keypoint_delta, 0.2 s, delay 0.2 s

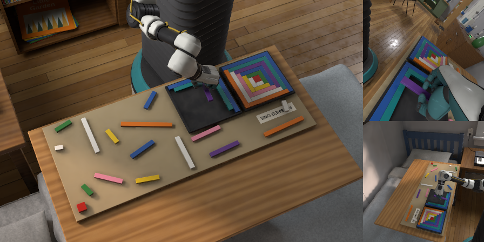R 149 1500 1037, 0 100 0, 93 0 36, 5, tips 18 32 107, 18 59 108, 7 45 63, -10 42 56, -22 42 51. Base. Camera 1563, 4 86 51, 100 -4 0

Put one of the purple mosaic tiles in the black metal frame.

R502500500503499502494499499t499506497i501492496m500499501r500499501l500500500 B510499540
